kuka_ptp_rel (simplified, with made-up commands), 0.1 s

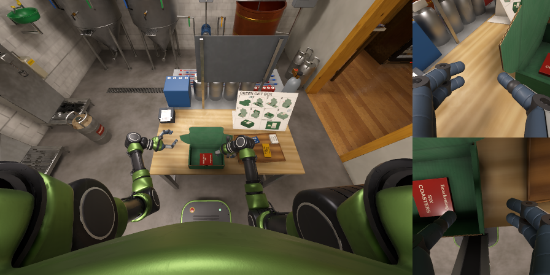R joints -4 -7 106 40 -88 94, 443 -123 115, 12 1 -99, -1 -100 -1, 70, tips 0 -44 145, 12 43 147, -12 43 147. L joints 25 5 84 55 -110 -14, 547 213 173, 65 -64 -41, -76 -55 -34, 46, tips 0 32 146, 12 -31 147, -12 -31 146. Torso joints 758. Base. Camera 98 0 947, 50 0 -87, -1 -100 0

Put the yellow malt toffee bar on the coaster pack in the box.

R: PTP_REL {A1 4.31, A2 -0.46, A3 0.25, A4 0.60, A5 -1.57, A6 -3.55}
R: GRIP(64.4)
R: SET_thumb({thumb_x 0.0, thumb_y 2.5, thumb_z 0.0})
L: PTP_REL {A1 0.00, A2 -0.04, A3 0.07, A4 0.00, A5 -0.01, A6 0.02}
